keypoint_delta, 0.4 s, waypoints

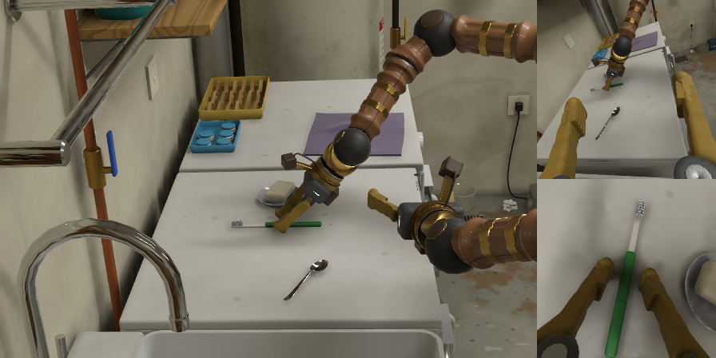R -19 830 1552, -67 74 5, 7 0 100, 32. L 181 610 1180, -11 17 98, 99 10 10, 100. Camera 849, -3 43 90, 100 6 0

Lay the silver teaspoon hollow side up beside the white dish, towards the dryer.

R501494500500500497500499506 L500500501499500499499500499
